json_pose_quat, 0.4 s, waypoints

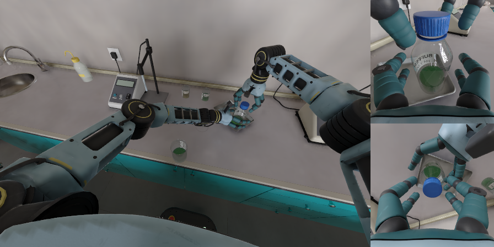R 627 -164 152, 2 0 -100, 45 89 1, 55, tips 19 -36 131, 19 36 131, -19 36 131, -19 -36 131. L 625 -162 73, 47 -84 -28, -87 -49 -1, 99, tips 19 58 131, 19 -57 131, -19 -57 131, -19 57 131. Camera 129 15 579, 60 13 -79, 22 -98 0
{"right": {"position": [0.627, -0.164, 0.152], "rotation": [0.010, 0.232, 0.973, 0.000], "gripper": 0.055, "thumb": [0.019, -0.036, 0.131], "index": [0.019, 0.036, 0.131], "middle": [-0.019, 0.036, 0.131], "ring": [-0.019, -0.036, 0.131]}, "left": {"position": [0.625, -0.162, 0.073], "rotation": [0.302, 0.688, -0.406, 0.520], "gripper": 0.099, "thumb": [0.019, 0.058, 0.131], "index": [0.019, -0.057, 0.131], "middle": [-0.019, -0.057, 0.131], "ring": [-0.019, 0.057, 0.131]}}

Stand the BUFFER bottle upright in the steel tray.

{"right": {"position": [0.616, -0.166, 0.201], "rotation": [0.025, 0.211, 0.977, 0.009], "index": [0.019, 0.035, 0.131], "middle": [-0.019, 0.035, 0.131], "ring": [-0.019, -0.035, 0.131]}, "left": {"position": [0.595, -0.106, 0.091], "gripper": 0.098, "thumb": [0.019, 0.057, 0.131]}}
